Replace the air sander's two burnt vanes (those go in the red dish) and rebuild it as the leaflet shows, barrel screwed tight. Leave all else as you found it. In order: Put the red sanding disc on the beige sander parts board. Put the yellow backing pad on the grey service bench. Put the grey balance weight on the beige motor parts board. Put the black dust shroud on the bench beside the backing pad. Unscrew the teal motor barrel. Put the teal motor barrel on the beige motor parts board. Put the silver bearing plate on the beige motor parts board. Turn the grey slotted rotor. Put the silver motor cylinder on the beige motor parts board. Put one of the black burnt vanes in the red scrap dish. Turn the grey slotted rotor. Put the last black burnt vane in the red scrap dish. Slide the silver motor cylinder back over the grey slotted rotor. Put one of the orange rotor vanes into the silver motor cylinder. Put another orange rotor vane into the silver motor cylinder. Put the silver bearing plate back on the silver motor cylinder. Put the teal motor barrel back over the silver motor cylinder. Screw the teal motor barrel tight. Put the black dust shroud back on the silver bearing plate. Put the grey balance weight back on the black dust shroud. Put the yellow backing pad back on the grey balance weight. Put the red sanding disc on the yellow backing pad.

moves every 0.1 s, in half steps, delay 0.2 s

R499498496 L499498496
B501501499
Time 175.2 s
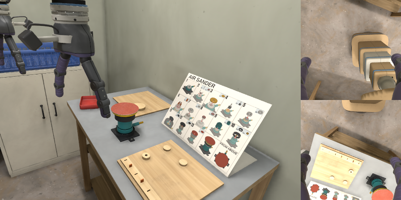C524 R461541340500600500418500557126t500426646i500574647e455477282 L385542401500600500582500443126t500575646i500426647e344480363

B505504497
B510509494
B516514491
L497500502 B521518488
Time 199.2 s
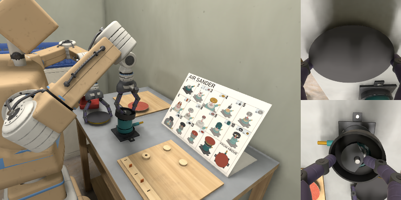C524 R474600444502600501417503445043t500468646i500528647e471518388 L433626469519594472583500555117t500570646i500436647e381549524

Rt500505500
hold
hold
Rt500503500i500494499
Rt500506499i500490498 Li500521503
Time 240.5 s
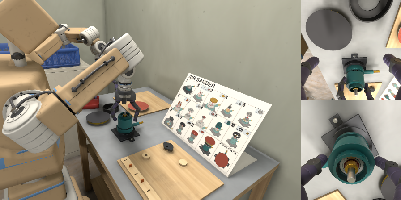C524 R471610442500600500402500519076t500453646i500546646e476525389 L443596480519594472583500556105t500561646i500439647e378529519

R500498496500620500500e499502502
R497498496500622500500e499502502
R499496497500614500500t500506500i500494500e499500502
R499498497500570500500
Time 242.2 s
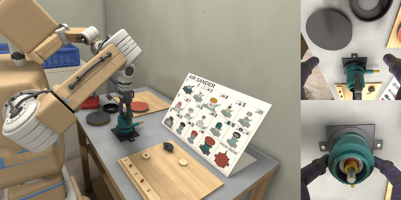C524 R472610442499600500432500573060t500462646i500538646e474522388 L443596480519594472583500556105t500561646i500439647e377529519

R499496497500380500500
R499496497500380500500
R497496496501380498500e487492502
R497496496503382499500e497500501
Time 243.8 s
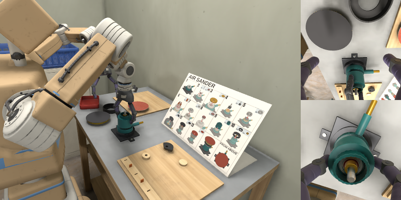C524 R471610442500600500593500464060t500462646i500538646e468516388 L443596480519594472583500556105t500561646i500439647e378529519

R501496498502430501500t500512498i500482497
Rt500499500i500501500
Rt500497500i500503500
Rt500496500i500505500
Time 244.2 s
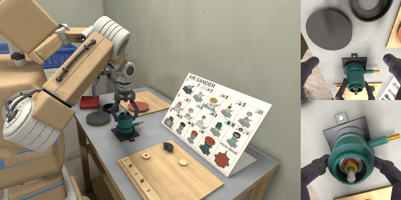C524 R471610442500600500596500528061t500461646i500539646e467515388 L443596480519594472583500556105t500561646i500439647e378529519

R499496497500500500500t500494500i500507500
Ri500505500
Rt500497500
hold
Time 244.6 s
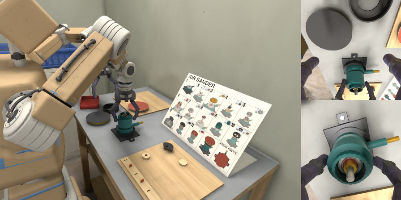C524 R472610442500600500596500528073t500455646i500544646e467515388 L443596480519594472583500556105t500561646i500439647e378529519

Rt500501500
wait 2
R499498497500550500500
R499498497500600500500
R499498497500618500500
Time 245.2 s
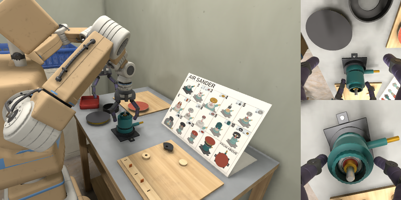C524 R471610442500600500599500514075t500454646i500546646e467516388 L442596480519594472583500556105t500561646i500439647e378529519

R500498496500620500500
R500498496500622500500
R499498497500620500500
R497498496500620500500
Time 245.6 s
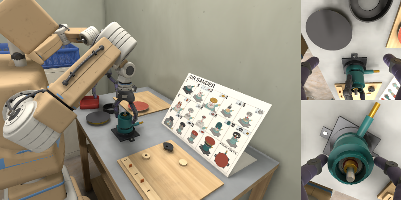C524 R472610442500600500573501432075t500454646i500546646e473520388 L443596480519594472583500556105t500561646i500439647e378529519

R497498496500622500500
R499498497500622500500
R499498497497620501500e502514510
R499498497499618502500e496502507
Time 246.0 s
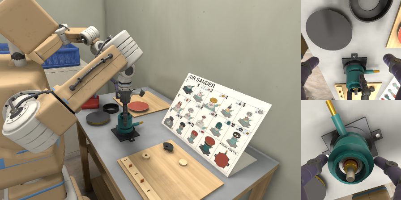C524 R472610442500600501491501400075t500454646i500546646e476525388 L443596480519594472583500556105t500561646i500439647e377529519

R499498497500622500500e498502504
R498498495500622500500e500504504
R499498497500622500500e498502504
R499498497500620500500e497502505
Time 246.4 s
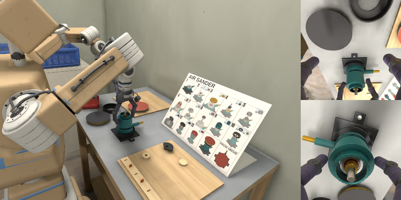C524 R471610442499600500417500444075t500454646i500546646e476526388 L442596480519594472583500556105t500561646i500439647e377529519

R499498497500620500500e498504504
R499498497500622500500e498504504
R499498497500622500500e498502504
R500496496499620502500e501502503
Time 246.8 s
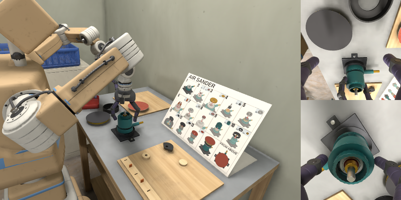C524 R471610442500600500408500540075t500454646i500546646e476526389 L443596480519594472583500556105t500561646i500439647e377529519

R498498495499622502500e501504503
R497498496500620500500e499502502
R499498497500614500500t500505500i500495500
R499498497500572500500e501506503
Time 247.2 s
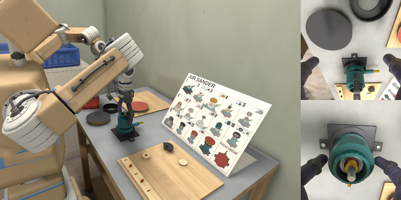C524 R471610442500600500464500593075t500454646i500546646e476526389 L443597480519594472583500556105t500561646i500439647e378529519

R499498497500526500500t500505500i500495500
Rt500505500i500495500
Rt500500501i500495500
Ri500495500
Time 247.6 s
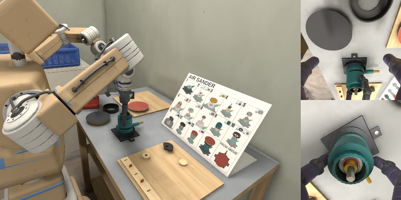C524 R471610442500600500496500600065t500459646i500540646e476526389 L443596480519594472583500556105t500561646i500439647e377529519

Rt500508499i500488499
Rt500526494i500466491
Rt500540486i500448477
Rt500543484i500444472
R499498497500492500500t500543483i500442471
R499496497500450500500
R499496497500406500500
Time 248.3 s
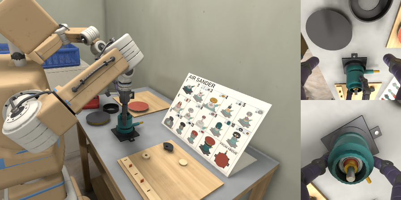C524 R471610442500600500495500600060t500462646i500538646e476526389 L443596480519594472583500556105t500561646i500439647e377529519

R499496497500384500500
R499496497500380500500
R499496497500378500500e480476499
R499496497500378500500
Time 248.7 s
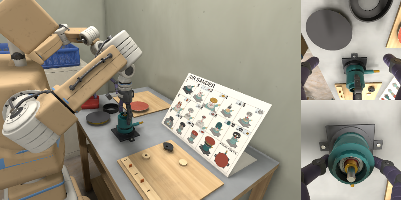C524 R471610442500600500432500574059t500462645i500538646e474523388 L443596480519594472583500556105t500561646i500439647e377529519

R499496497501380498500
R499496497503380499500
R499496497502382501500
R499496497500380500500e489496503
